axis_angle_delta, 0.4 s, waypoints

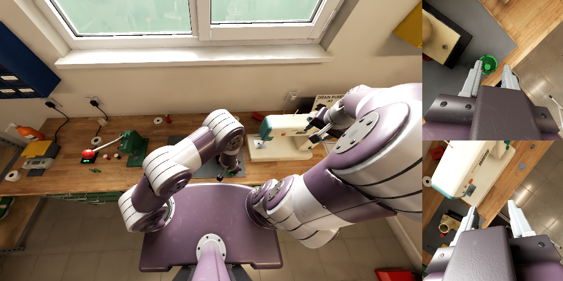R 305 -410 448, 27 -24 -93, -68 -74 -1, 56. L 289 -141 116, 19 -27 -94, -82 -58 0, 38. Base. Camera 9 -3 890, 52 -1 -86, -2 -100 0

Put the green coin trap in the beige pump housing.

right position: 0.0 0.0 0.0
left position: 0.6 0.8 -3.8; rotation: 0.07 0.03 1.00 1.0
base: 0.0 0.0 0.0
